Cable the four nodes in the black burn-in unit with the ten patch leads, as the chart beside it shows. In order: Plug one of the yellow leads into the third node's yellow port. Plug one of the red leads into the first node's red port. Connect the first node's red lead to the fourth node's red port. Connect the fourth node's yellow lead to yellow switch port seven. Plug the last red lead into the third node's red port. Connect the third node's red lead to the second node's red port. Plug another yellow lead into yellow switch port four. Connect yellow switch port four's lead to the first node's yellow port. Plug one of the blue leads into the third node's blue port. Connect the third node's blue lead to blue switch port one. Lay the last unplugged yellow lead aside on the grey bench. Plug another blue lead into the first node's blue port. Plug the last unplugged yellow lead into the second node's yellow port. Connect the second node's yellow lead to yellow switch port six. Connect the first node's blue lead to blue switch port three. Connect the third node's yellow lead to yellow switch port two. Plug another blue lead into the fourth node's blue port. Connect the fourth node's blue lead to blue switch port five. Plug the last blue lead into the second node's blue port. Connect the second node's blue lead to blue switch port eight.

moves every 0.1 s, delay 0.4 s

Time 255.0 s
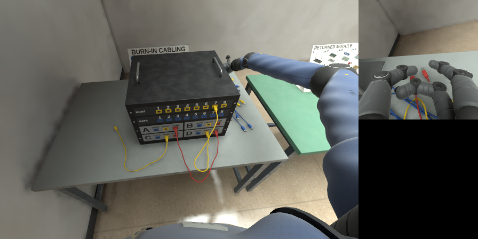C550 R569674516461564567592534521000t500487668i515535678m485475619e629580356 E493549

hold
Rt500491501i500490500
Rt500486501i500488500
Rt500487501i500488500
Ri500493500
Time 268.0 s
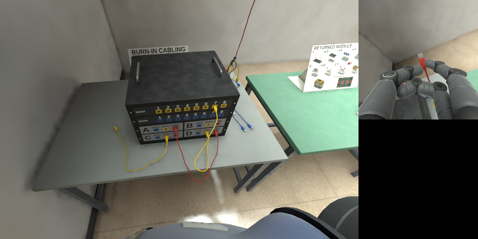C550 R584520473493554584592536485000t500500669i515525679m485476620e658512326 E493549

hold
hold
hold
hold
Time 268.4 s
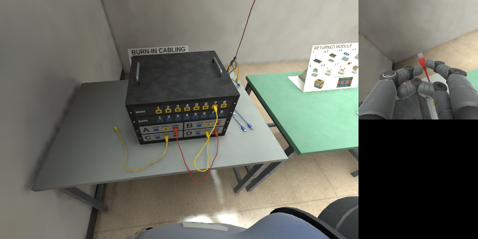C550 R584520473493554584592536485000t500500669i515525679m485476620e658512326 E493549

hold
hold
hold
hold
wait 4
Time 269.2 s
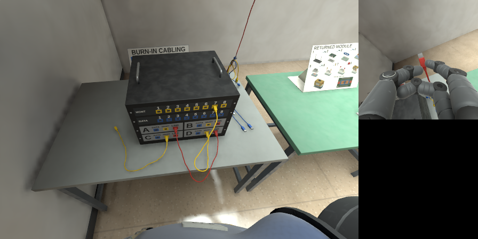C550 R584520473493554584592536485000t500500669i515525679m485476620e658512326 E493549

hold
hold
hold
hold
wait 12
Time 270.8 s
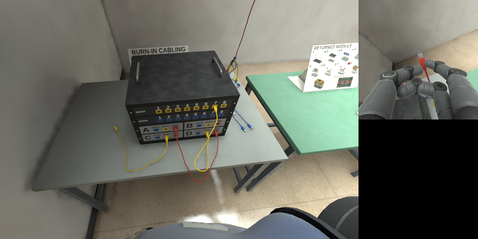C550 R584520473493554584592536485000t500500669i515525679m485476620e658512326 E493549

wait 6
R493512497
R489528496
R487544497e507518499
R487543499
R486499506
R486457511
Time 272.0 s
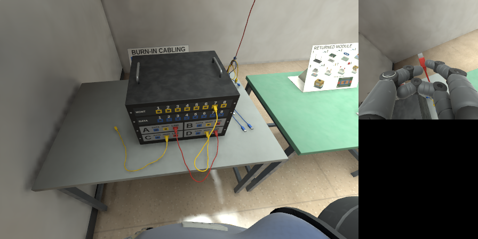C550 R584522472493554584592536485000t500500669i515525679m485476620e658513326 E493549

R490483495
R497533479
R502509493e506507496
R500464514e487484508
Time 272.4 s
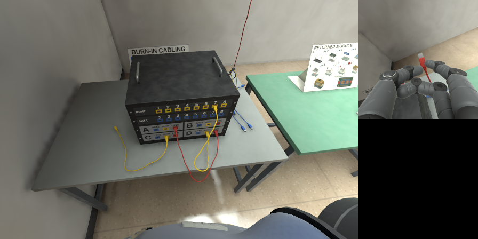C550 R579535473493554584592535485000t500500669i515525679m485476620e658516327 E493549

R497488503e497496502
R497534483e516520490
R500509493e507509496
R500463512e487487509
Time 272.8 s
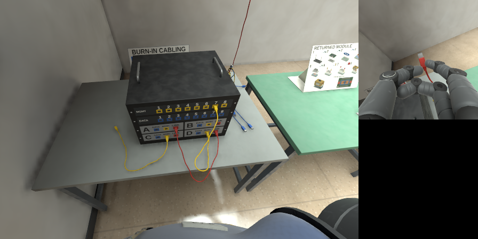C550 R577534472493553584592536485000t500500669i515525679m485476620e658516328 E493549

R497487502e496499504
R498536482e516521490
R501514489e510511493
R500464507e490487506
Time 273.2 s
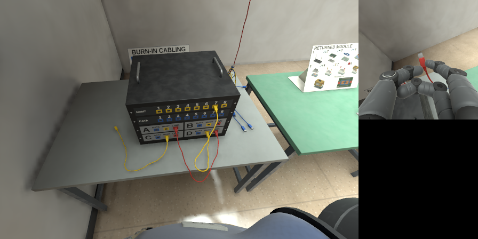C550 R577534472493553584592536485000t500500669i515525679m485476620e658516327 E493549

R496451510e484479509
R495466503
R498483498
R500492498
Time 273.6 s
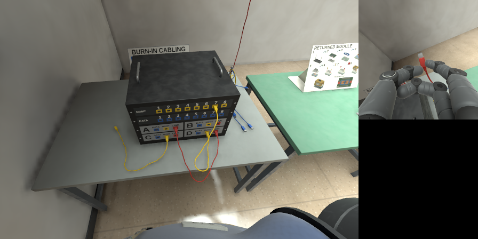C550 R577535471493553584592536485000t500500669i515525679m485476620e659516327 E493549

hold
hold
hold
hold
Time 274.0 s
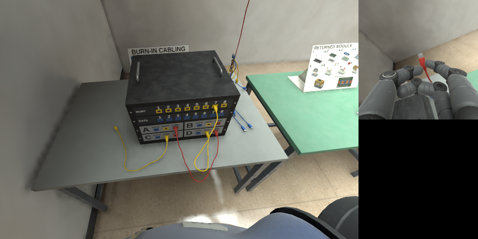C550 R577520474493554584592535485000t500500669i515525679m485476620e654509329 E493549

hold
R498497498
hold
hold
